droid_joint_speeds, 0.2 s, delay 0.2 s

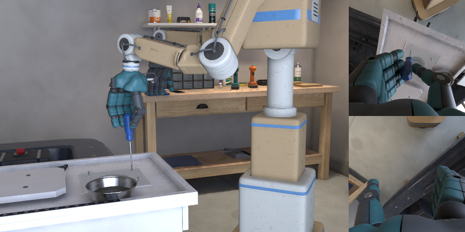R joints 51 12 46 14 -95 -84, 661 -242 236, 0 0 -100, 0 100 0, 156, tips 0 -96 181, 43 93 184, 14 93 184, -14 93 184, -43 93 184. L joints 6 31 100 32 -99 -17, 440 396 185, 9 -1 -100, -91 40 -8, 19, tips 0 26 178, 43 -19 184, 14 -19 184, -14 -19 184, -43 -19 184. Torso joints 736. Camera -326 1503 415, 46 -87 -16, -88 -47 -2

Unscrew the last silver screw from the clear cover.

[0.00, 0.00, 0.00, 0.00, 0.00, 0.00, 0.00, 0.000, 0.000, 0.000, 0.000, 0.000, 0.000, 0.000, 0.000, 0.000, 0.000, 0.000, 0.000, 0.000, 0.000, 0.000, 0.08, -0.08, -0.06, -0.21, -0.14, 2.02, 0.97, 0.000, 0.000, 0.000, 0.000, 0.000, 0.000, 0.000, 0.000, 0.000, 0.000, 0.000, 0.000, 0.000, 0.000, 0.000, 0.000]
